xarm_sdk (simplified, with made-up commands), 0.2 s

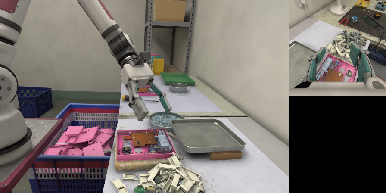R 774 -13 920, 41 -69 -60, -85 -52 2, 72. Camera 720 -467 1110, 5 94 -32, 100 -4 4
arm.set_servo_cartesian([773.7, -12.8, 919.7, 178.5, -53.4, -57.6])
arm.set_gripper_position(510)

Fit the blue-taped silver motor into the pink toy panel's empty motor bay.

finish()
